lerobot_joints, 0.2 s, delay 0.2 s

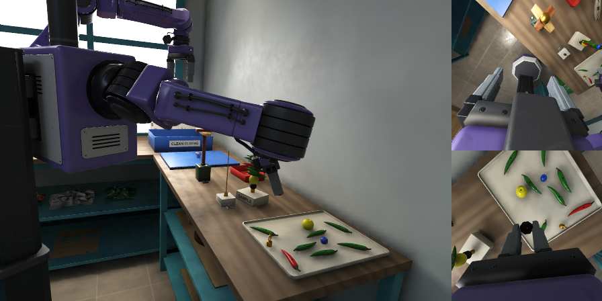R joints 51 78 118 120 -89 -108 -46, 458 -394 133, 20 -32 -93, -84 -54 0, 25. L joints 153 3 31 72 17 -103 61, 523 92 444, 0 0 -100, 0 -100 0, 94. Torso joints 766. Base. Camera -279 -709 426, 80 56 -23, 58 -81 6
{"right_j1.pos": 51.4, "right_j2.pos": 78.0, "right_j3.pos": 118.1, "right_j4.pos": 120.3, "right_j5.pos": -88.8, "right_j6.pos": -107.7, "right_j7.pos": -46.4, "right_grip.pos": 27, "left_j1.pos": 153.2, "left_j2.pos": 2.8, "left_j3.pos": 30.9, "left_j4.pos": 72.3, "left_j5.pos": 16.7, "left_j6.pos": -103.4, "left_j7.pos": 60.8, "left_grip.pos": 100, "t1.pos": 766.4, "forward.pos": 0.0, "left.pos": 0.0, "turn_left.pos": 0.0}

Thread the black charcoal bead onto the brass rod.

{"right_j1.pos": 66.7, "right_j2.pos": 55.7, "right_j3.pos": 114.4, "right_j4.pos": 116.5, "right_j5.pos": -69.5, "right_j6.pos": -136.4, "right_j7.pos": -22.5, "right_grip.pos": 21, "left_j1.pos": 153.1, "left_j2.pos": 2.8, "left_j3.pos": 30.9, "left_j4.pos": 72.3, "left_j5.pos": 16.6, "left_j6.pos": -103.3, "left_j7.pos": 60.7, "left_grip.pos": 100, "t1.pos": 767.2, "forward.pos": 0.0, "left.pos": 0.0, "turn_left.pos": 0.0}
